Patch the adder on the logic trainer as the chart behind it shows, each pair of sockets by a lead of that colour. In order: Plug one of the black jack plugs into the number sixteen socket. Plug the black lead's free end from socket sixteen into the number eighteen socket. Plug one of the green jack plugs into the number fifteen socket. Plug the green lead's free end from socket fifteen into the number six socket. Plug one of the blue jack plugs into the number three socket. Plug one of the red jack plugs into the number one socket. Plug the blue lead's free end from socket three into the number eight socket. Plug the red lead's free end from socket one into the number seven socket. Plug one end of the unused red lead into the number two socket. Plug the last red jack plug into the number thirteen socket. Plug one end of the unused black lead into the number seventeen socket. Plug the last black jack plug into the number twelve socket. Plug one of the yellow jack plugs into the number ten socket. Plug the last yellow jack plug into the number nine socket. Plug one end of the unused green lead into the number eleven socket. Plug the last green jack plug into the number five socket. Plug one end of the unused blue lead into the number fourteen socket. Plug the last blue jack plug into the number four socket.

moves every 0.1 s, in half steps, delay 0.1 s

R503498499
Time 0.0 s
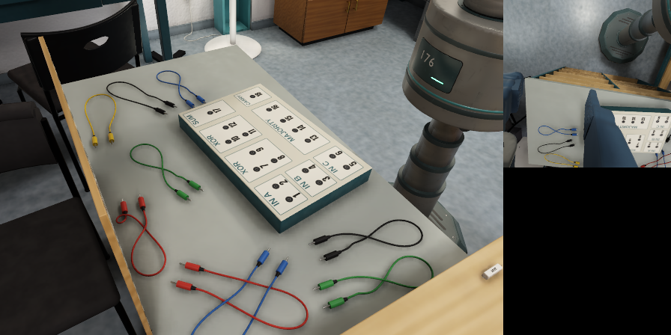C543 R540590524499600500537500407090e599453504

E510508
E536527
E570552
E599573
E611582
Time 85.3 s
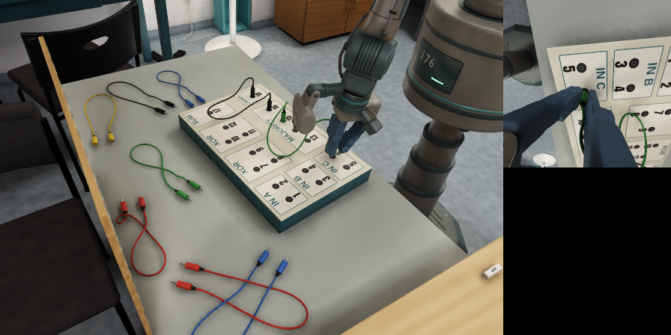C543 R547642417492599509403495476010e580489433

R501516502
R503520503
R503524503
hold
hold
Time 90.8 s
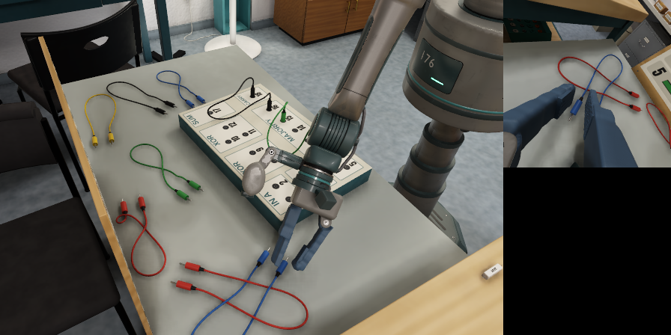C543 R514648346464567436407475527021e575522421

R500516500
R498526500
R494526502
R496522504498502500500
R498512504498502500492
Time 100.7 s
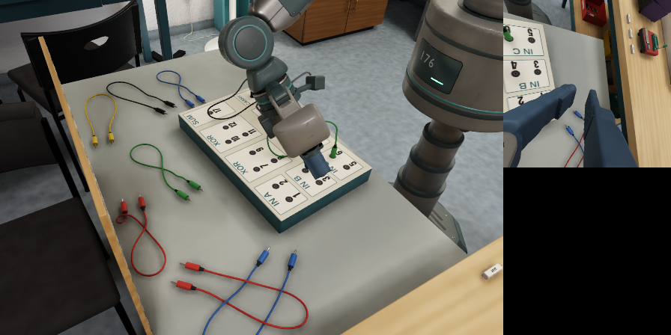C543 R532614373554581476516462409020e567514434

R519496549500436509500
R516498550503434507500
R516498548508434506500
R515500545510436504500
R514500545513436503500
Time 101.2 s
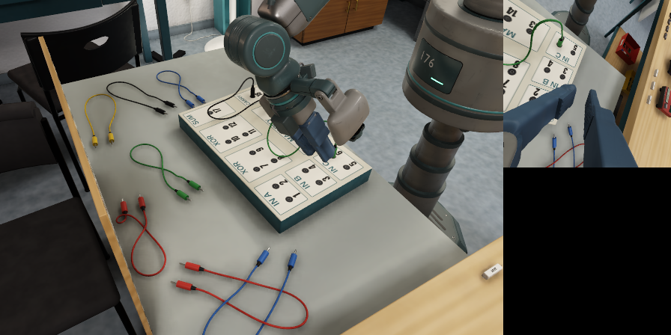C543 R536614384553585508565466432020e570514429

R513502544516436502500
R511504542518438500500
R511506539523438497500
R508510535522446496500
R507514527520456497500
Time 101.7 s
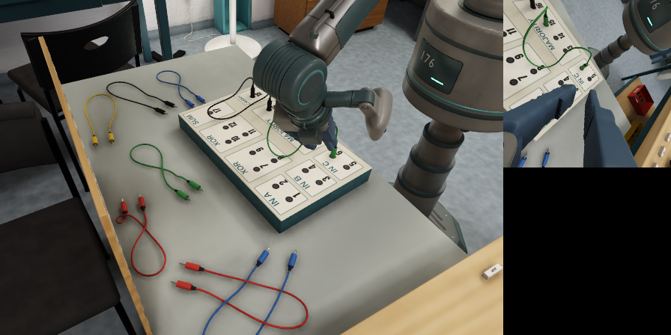C543 R539615394538580545592472471020e575516421

R504520522514472497500
R504524510
R502518506502496500500
hold
hold
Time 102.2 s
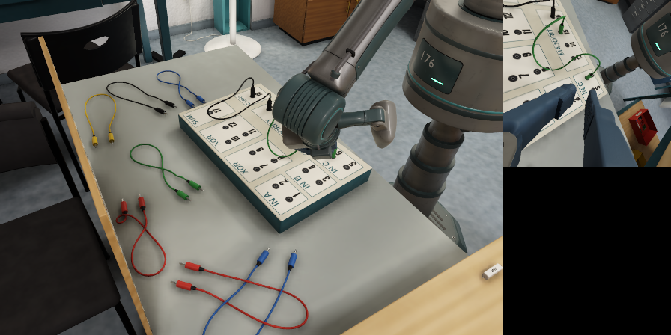C543 R539621397531576558595472485020e578522417

hold
B503503500
B511511500
B522523500
B532534499
B539541499
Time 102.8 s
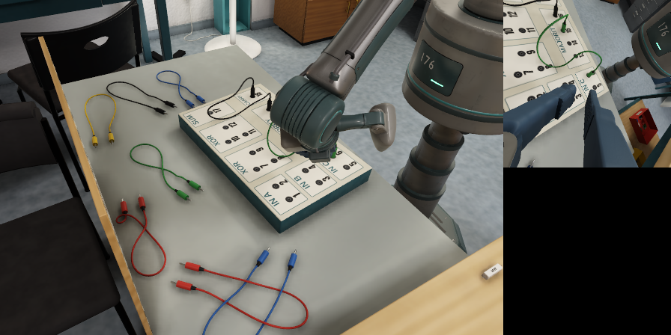C543 R537620392531576557595473485020e576523412

B543545499
B543545500
B539541500
B531533500
B521523500
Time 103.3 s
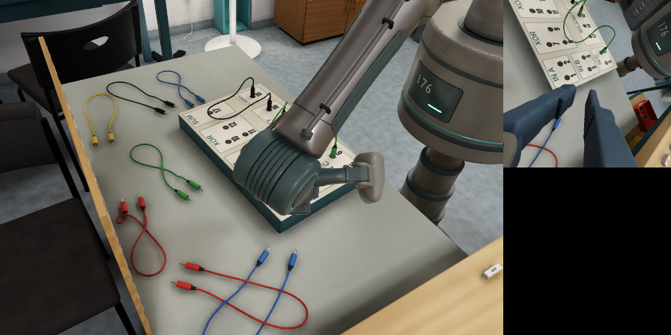C543 R526621364531576558595473485020e565522385

B510511500
hold
hold
hold
hold
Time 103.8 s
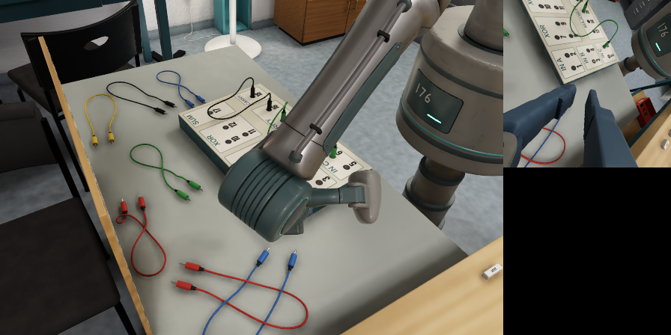C543 R523620358531576557595473485020e562521377

hold
hold
hold
hold
R502496502e498512500
Re500514502
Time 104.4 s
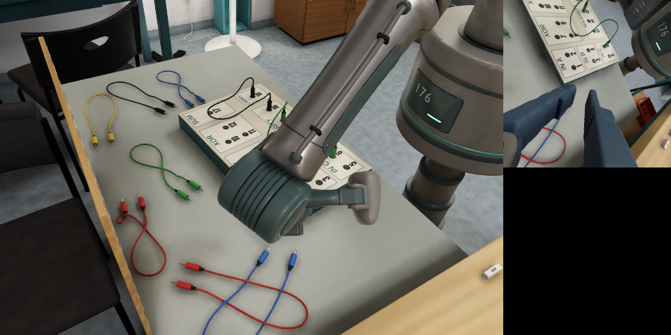C543 R523620357531576557595473485020e562522377

Re502516502
Re502518504
Re502520504
Re502522504
Re502522504
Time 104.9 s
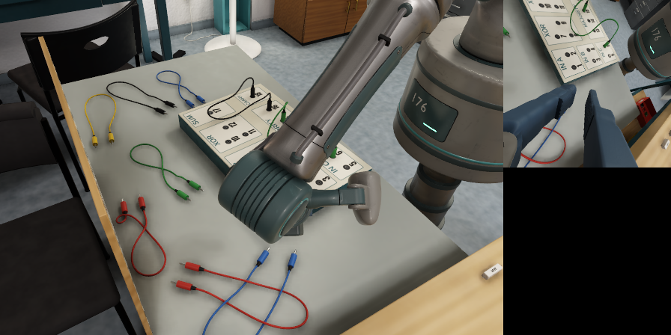C543 R523620357531576557595473485020e563524378

Re502524504
Re502524504
R502498504
Re498516500
hold
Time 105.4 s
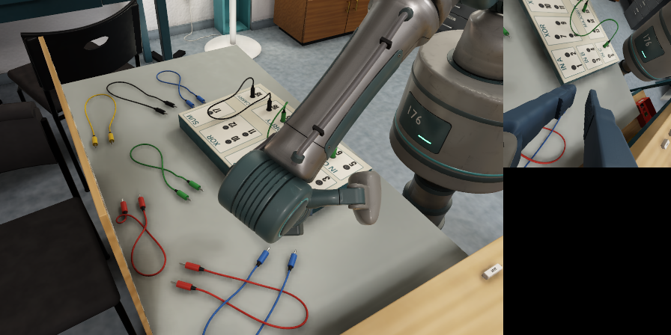C543 R523620357531576557595473485020e564527379

hold
hold
R498508502
R496522502
R492544502
R492560502
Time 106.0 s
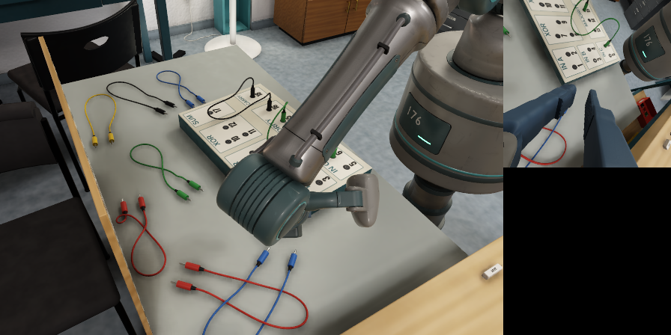C543 R523622357531576558595473485020e564529379

R498578500500502500500
R502586500
R506580500
R508564500
R506540500
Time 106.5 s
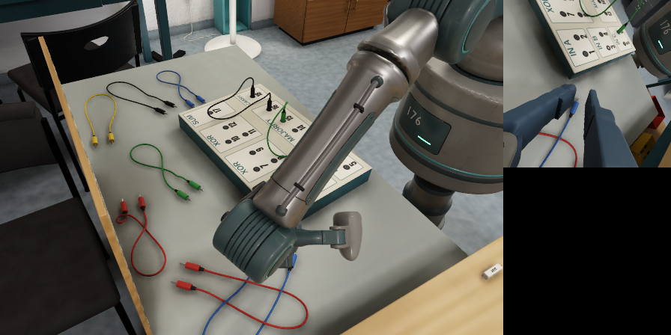C543 R522641357532575558595472484020e561545377

R504524502
R502508502
hold
R502498502
hold
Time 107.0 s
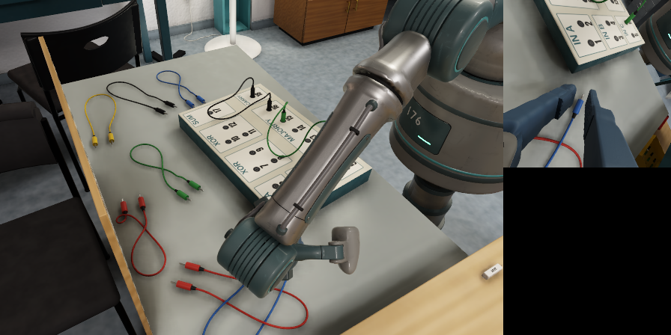C543 R523648356532576557595473484020e561550376

hold
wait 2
R504502504
R506510504
R508518504
R508520502498502500500
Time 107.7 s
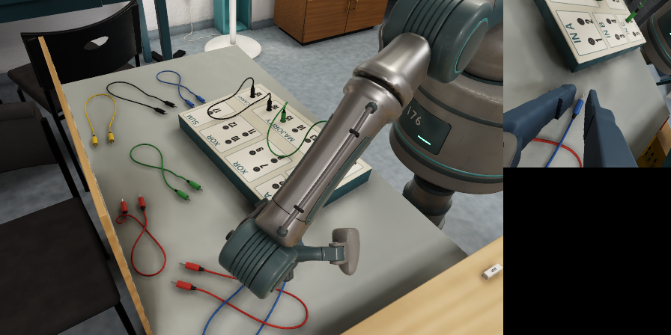C543 R523650357532576557595473484020e561550376

R508522502
R508522502
R506518502
R504508500
R506508500498498500494
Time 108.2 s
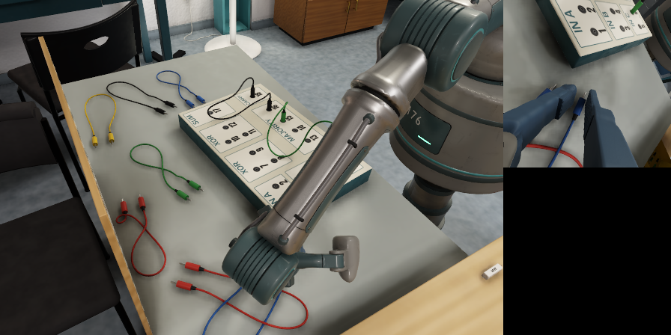C543 R524654357532576557595473483019e561553376

hold
R506508500
R504506502500500496500
R504506502500500498496
hold
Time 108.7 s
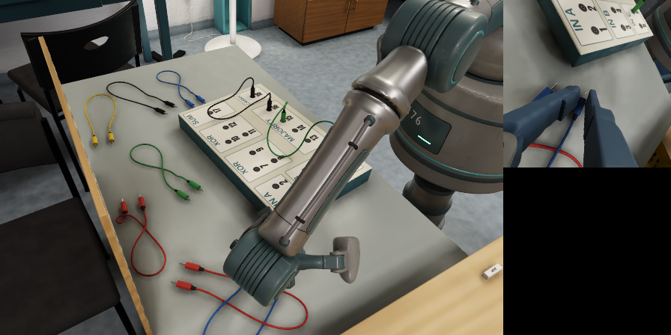C543 R524655356532576557595473483010e561554376

R504506502498500500497
hold
hold
hold
R516504507500506500500
R529504513500516500500
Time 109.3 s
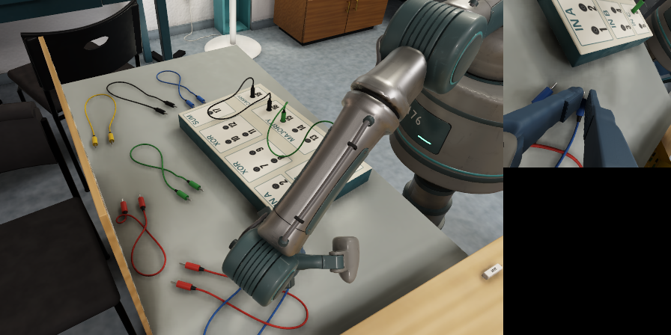C543 R524655356532576557595472484008e561555376

R551504524500528500500
R564504534500536500500
R574504538500542500500
R575504537500544498500
R574504534500544498500
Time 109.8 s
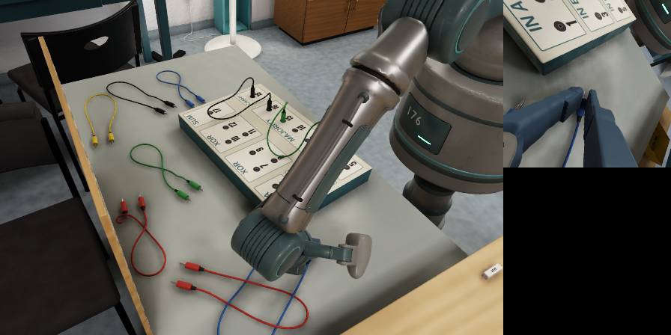C543 R535655361544577547588473462008e560542379

R574504535501542498500
R574504535502542499500
R574504533502544499500
R571504532502544499500
R573504532501542497500
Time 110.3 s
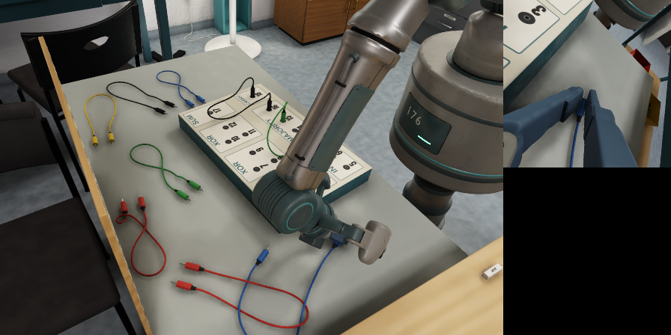C543 R551655367558577528569473433008e558528385

R572504533500542497500
R572504531499542498500
R565504528500540500500
R559502527501534498500
R543502520501524498500
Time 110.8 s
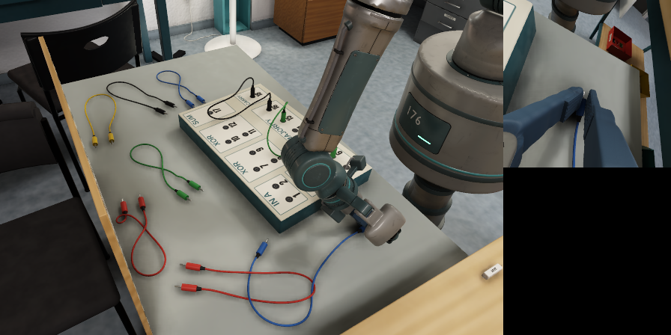C543 R567655374564576505540472413008e557518393

R528502512501514498508
R516500505500506500500
R509496501500502500500
R504492500
R502490504
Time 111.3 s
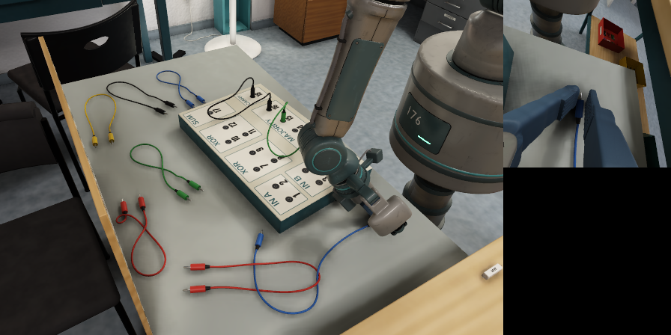C543 R573654377564576497529472408016e557515395

R498482508
R497474510
R497470510
R498470508
R499480506
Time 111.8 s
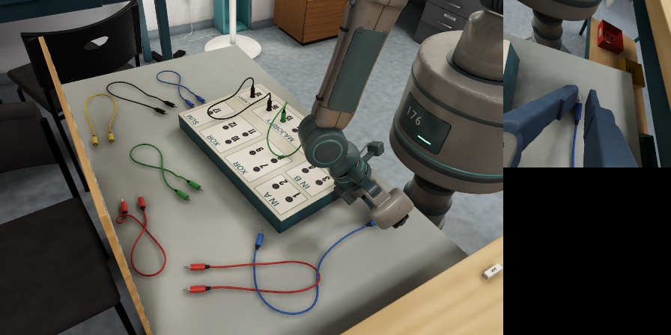C543 R573650378565576497529472408016e558511397

hold
hold
hold
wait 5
R502486501
R502468501
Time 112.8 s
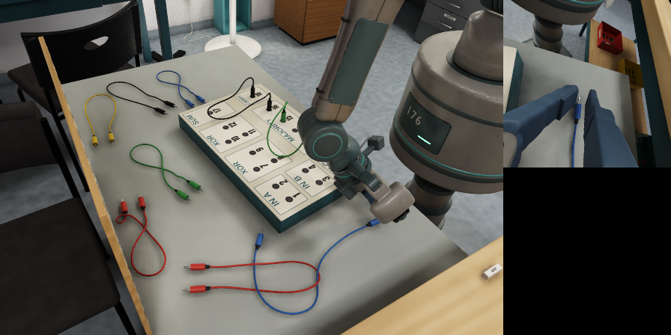C543 R572648379565576497529472408016e558509398

R500440500
R497418501502498497500
R496402500512492484500
R491404499524484470500
R481448496532478461500
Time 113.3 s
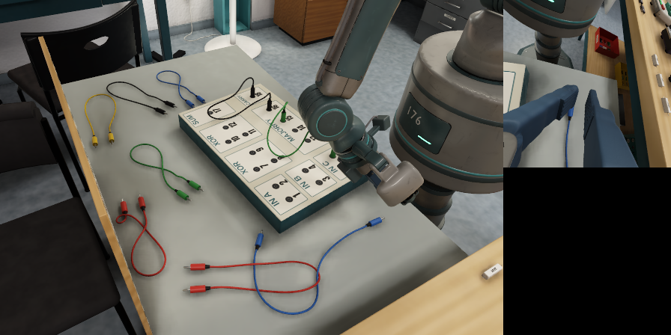C543 R572633378567574501530474408016e563499401

R478502493534476457500
R483552496536476457500
R493572500534476458500
R504580501524484471500
R507574501511492486500
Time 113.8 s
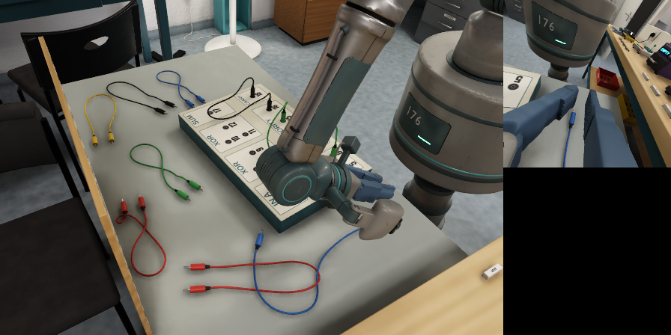C543 R568634377584543532541487410016e556527388

R506554500
R503536500
hold
R503506503
hold
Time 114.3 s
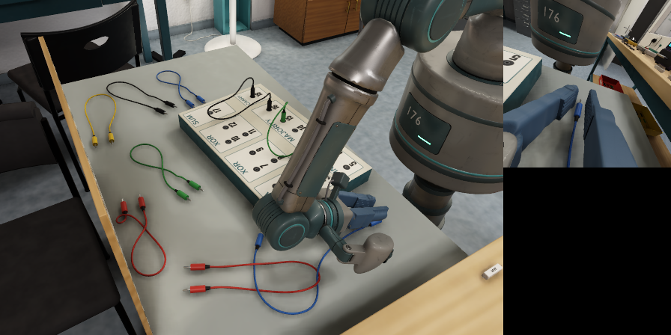C543 R569647376586536537544489411016e555544385

hold
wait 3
R502506501
R503516500
R506526500
R504530498
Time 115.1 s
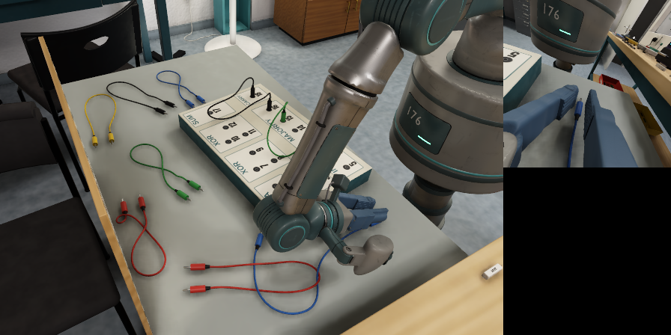C543 R569648376586536537543489411016e555545384

R503526500
R502516501
hold
R502504501500500500484
hold
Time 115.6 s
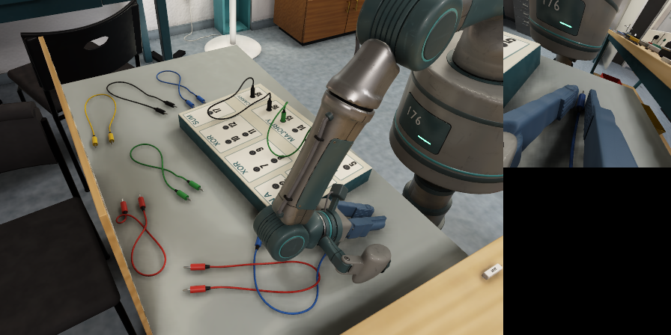C543 R569653376586536537543490411016e554550384

R502502501497500500500
hold
hold
R503498500
R503492500
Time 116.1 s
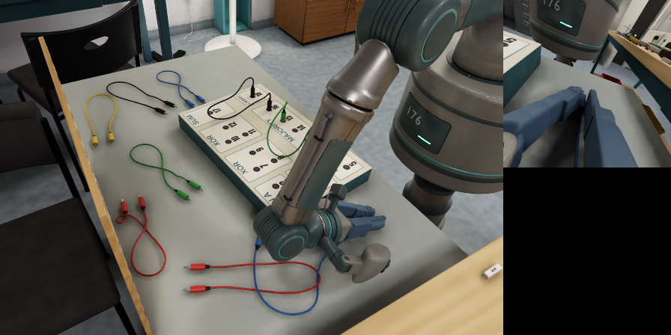C543 R569653376586535538544489411010e554550384

R501480501
R500466503
R500456503
R503452503
R503462503
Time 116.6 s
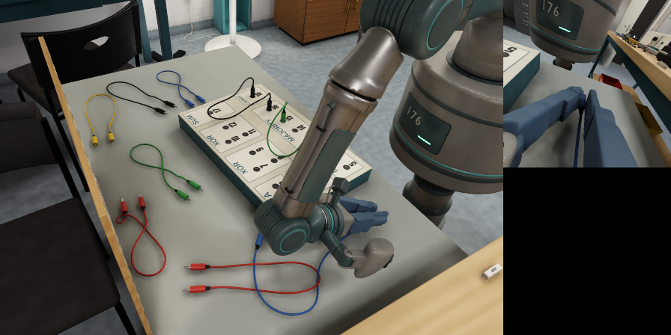C543 R569648376586536537543489411010e555545384

R500474503
hold
R500494503
hold
hold
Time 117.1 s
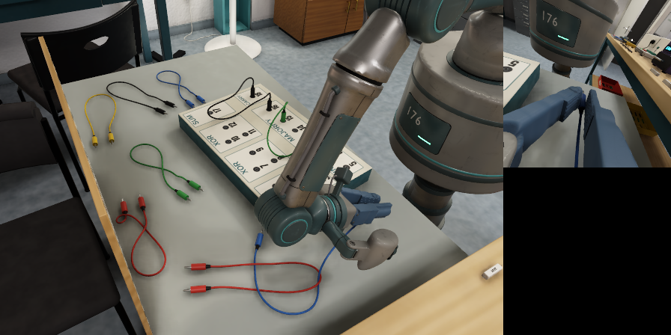C543 R569643376586536537543489411010e555540384

hold
R501482501
R500464503497500500500
R498442506487500502500
R493434507473498506500
R489436511456494510500
